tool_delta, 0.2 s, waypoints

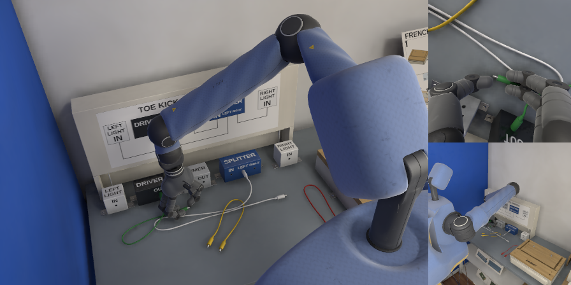R -154 1024 926, 8 100 5, -76 9 -64, 22, tips 0 -23 158, 15 21 159, -15 22 160. Base. Camera 1030, -4 63 78, 100 6 0

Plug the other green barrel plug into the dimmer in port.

R519508494500500500501t500499500i500502501m500501500 B501500500
